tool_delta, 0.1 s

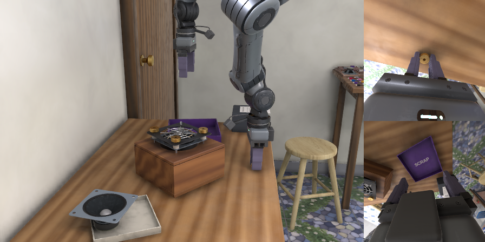R 14 264 1311, 0 100 0, 26 0 97, 94. L 216 492 1017, 0 100 0, 5 0 100, 26. Base. Camera 508, -1 33 94, 100 2 0

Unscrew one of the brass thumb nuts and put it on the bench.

R500500500 L501500501500500500514 B500500500
